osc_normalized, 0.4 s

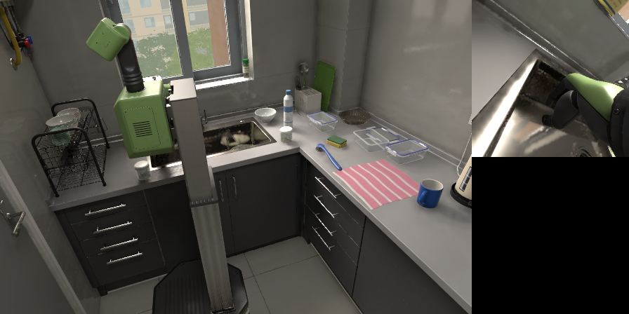R 105 -630 792, -1 -17 -99, -3 -98 17, 22, tips 15 28 124, 21 65 125, 4 65 125, -12 66 122. Base. Camera -139 1084 1710, -10 -85 -51, -98 17 -8

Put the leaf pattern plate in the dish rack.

[0.001, 0.004, 0.001, 0.000, 0.000, 0.000, 0.54, 0.000, 0.000, 0.000, 0.000, 0.000, 0.000, 0.000, 0.000, 0.000, 0.000, 0.000, 0.000, -0.466, -0.014, 0.104]
